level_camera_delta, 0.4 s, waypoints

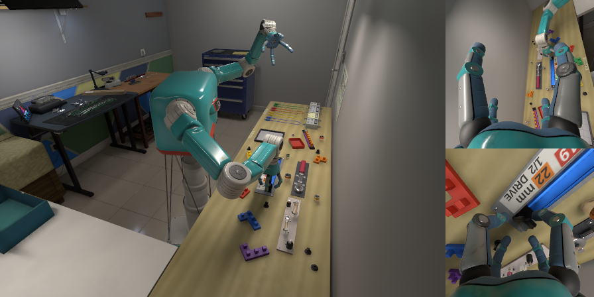R 195 700 836, 0 100 0, 93 0 -37, 50, tips 0 -31 123, 35 0 123, 0 32 123, -32 0 123. L 264 200 1244, 12 42 -90, -99 -5 -15, 126, tips 0 73 123, 73 0 123, 0 -73 123, -73 0 123. Base. Camera 745, -1 52 85, 100 2 0

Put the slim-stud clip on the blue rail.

R488487470500500500501t500500500i497500500m500500500r499500500 L500500499 B500500500
